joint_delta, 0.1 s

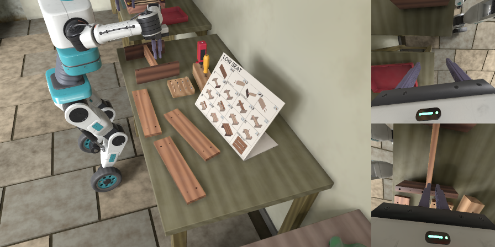R joints 108 34 -111 107 -79 76 -16, 431 -130 124, 1 0 -100, 100 -8 1, 16. L joints 119 66 -107 107 -76 96 -50, 419 340 219, 0 0 -100, -100 0 0, 86. Torso joints 332. Base. Camera -66 -1475 998, 32 64 -70, 90 -44 0

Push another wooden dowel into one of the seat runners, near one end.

R502579488519485512443500 L500499500500500500500500 B500500500
